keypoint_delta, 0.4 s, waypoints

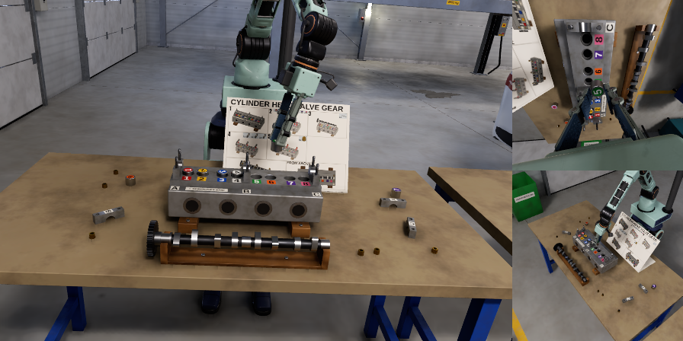R 84 332 1015, -26 96 -9, 30 -1 -95, 29. Base. Camera 1387, 3 39 92, 100 -7 0

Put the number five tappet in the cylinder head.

R461556510509499491480500544 B500500500
